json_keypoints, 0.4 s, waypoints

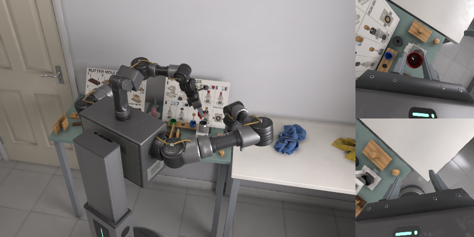R 539 -343 153, 30 -6 -95, -17 -99 0, 72. L 599 -79 228, 27 -31 -91, -75 -66 0, 40. Base. Camera -741 -832 1368, 65 45 -61, 57 -82 1
{"right": {"points": [502.9, -336.3, 267.5, 547.4, -298.0, 153.1, 531.6, -388.5, 153.6]}, "left": {"points": [567.0, -42.1, 337.8, 576.4, -98.7, 228.3, 621.4, -59.3, 228.1]}, "base": [0.0, 0.0, 0.000]}

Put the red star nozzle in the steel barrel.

{"right": {"points": [503.5, -335.6, 267.3, 547.9, -297.3, 153.0, 532.1, -387.8, 153.5]}, "left": {"points": [565.9, -50.0, 329.8, 589.5, -94.0, 220.1, 605.2, -80.7, 220.1]}}
